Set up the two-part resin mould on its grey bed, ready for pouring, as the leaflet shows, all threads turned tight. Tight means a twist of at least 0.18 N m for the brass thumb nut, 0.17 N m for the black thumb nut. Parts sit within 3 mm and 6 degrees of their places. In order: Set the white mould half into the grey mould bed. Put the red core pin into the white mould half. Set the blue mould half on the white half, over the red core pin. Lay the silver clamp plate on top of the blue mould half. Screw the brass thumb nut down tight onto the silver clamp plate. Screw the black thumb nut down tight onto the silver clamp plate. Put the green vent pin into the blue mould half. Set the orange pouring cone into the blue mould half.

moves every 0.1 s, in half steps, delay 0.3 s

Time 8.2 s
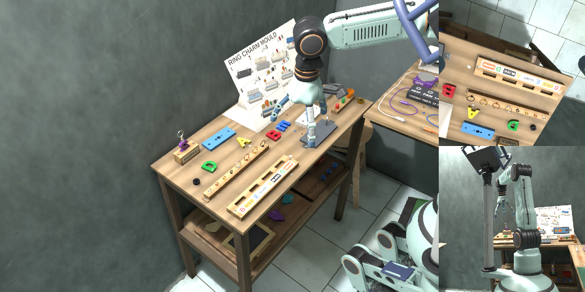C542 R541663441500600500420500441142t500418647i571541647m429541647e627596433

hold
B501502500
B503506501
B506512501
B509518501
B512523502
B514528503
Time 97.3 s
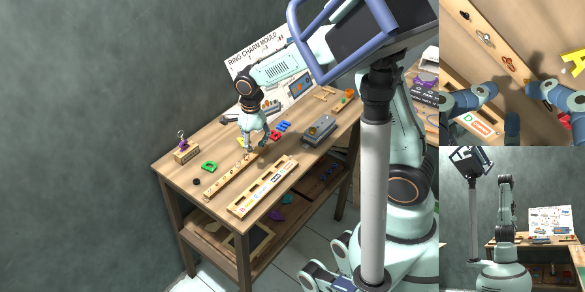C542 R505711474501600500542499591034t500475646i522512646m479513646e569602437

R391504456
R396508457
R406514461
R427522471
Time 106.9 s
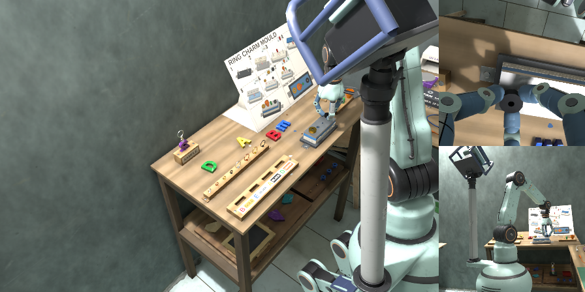C542 R579717516500600500407500462019t500482646i515508646m484509646e587601447

R502500500500616500500
R502500500500616500500
R502500500500618500500
R502500500500616500500t500509496i486493493
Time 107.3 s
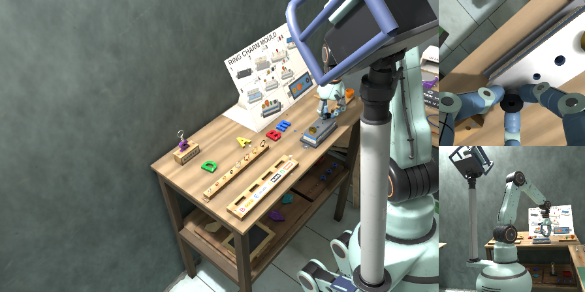C542 R579717516500600500412501547019t500483645i515508646m484510646e587601447

R502500500500616500500
R502500500500616500500
R502500498502616500500
R502500498502616500500
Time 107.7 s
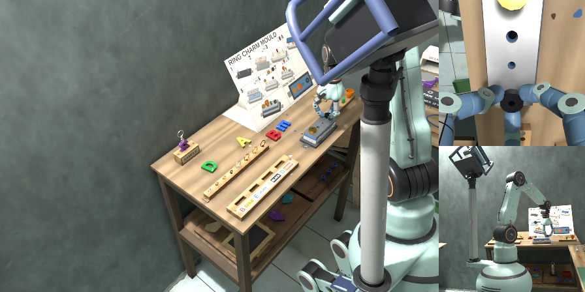C542 R579717516500600499480501598019t500482646i515508646m485510646e587601448

R502500498500616502500
R502500498500618502500
R502500498500616500500
R502500498500616500500
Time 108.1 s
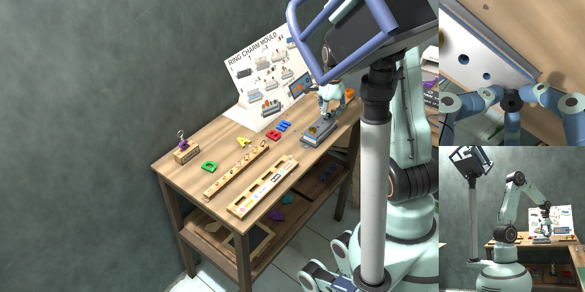C542 R579717516500600500563500578019t500482646i515508646m485509646e587601447

R502500498500616500500
R502500498500618500500
R500500498500618500500
R500500498500616502500
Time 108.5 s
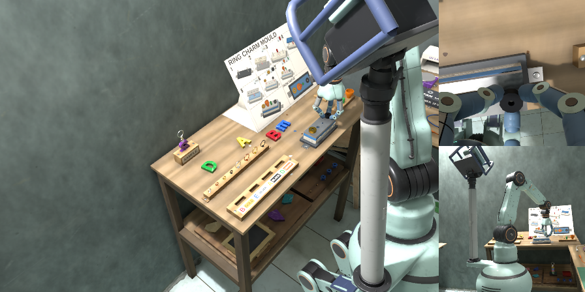C542 R579717516500600500600500502019t500482646i515508646m485509646e588601447

R500500498500616502500
R500500500500608500500
R500500500500568500500i486495493m509491495
R500500500500524500500
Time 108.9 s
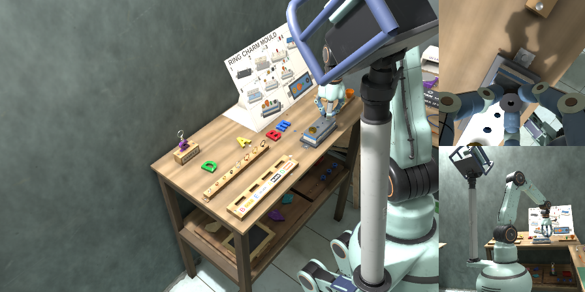C542 R579717516500600501565501424019t500482646i515508646m485509646e588601447

hold
Rm511492494
R500500500500498500500t500508497i491495495m509494496
R500500500500492500500t500503499i497498499m503498499
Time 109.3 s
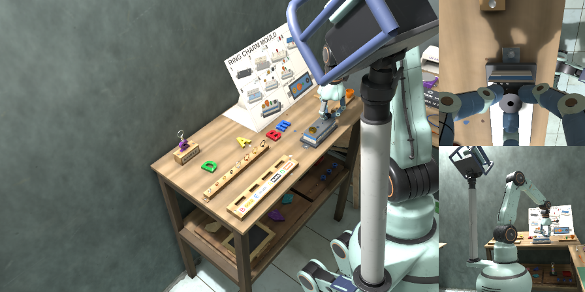C542 R579717516500600500528500404019t500482646i514508646m483508646e588601447

R500500500500484500500t500499500i501500500m499500500
R498500500500464500500t500497500i503502500m497501500
R498502500500440500500i502501500
R500502500500416500500m499501500
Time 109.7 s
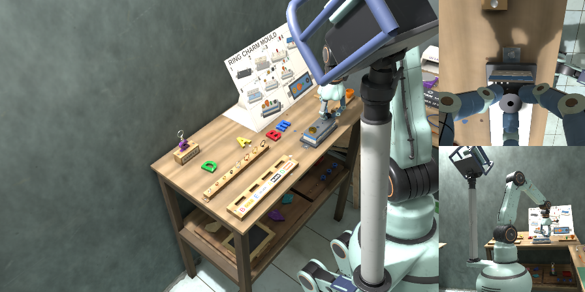C542 R579717516500600500533500405021t500481646i514509646m483508646e588601447

R500500500500398500500
R500500500500388500500i502501500m500501500
R500500500500386500500
R500500500500386500500
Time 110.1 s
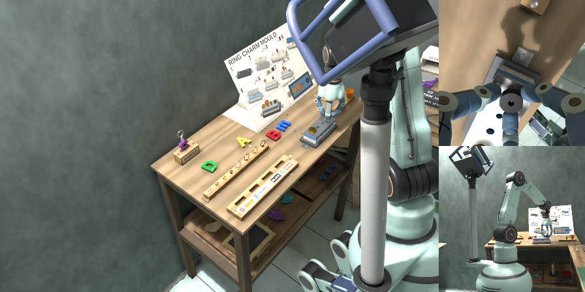C542 R579717516500600500575500434026t500479646i517510646m481509646e588601447

R500500500500386500500t500499500i502500500m500501500
R500500500500386498500i501500500
R502500500500386498500
R500500500500386500500
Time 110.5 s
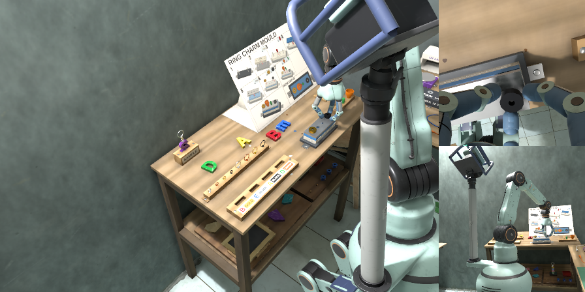C542 R579717516499600500599501513027t500478646i518511646m481510646e588601447

R500500500500386500500
R500500500500388500500
R500500500498386500500i501500500
R500500500500386500500
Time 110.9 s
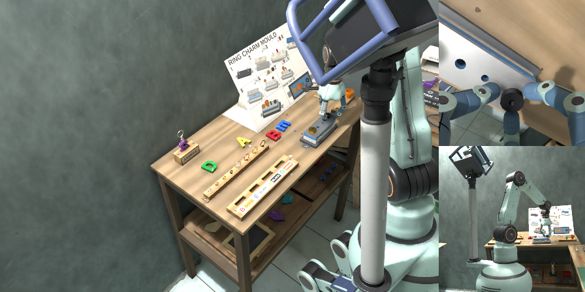C542 R579717516500600500555500584028t500478646i519511646m481511646e587601447

R500500500500386500500
R500500500500386498500
R500500500500384498500
R500500500500388500500
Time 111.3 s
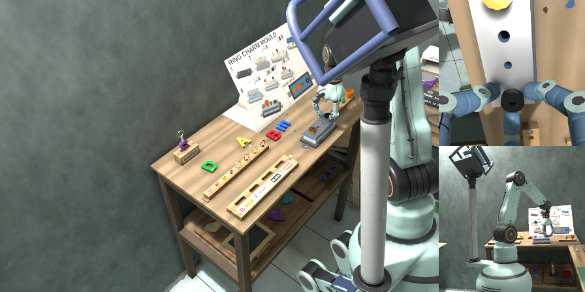C542 R579717516500600500473500596029t500478646i520511646m481511646e588601447

R500500500500388500500
R500500500500386500500
R500500500500386498500
R500500500500386498500
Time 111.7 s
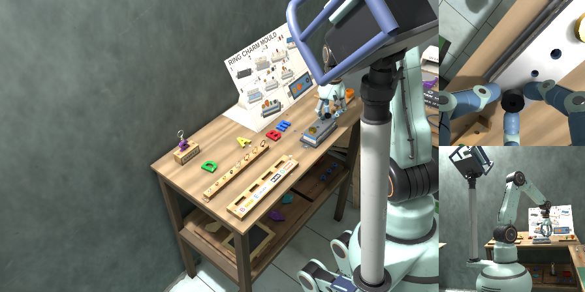C542 R579717516500600500409500542029t500478646i520511646m481511646e587601447

R500500500500384500500
R500500500500386500500
R500500500500386500500
R500500500500386500500
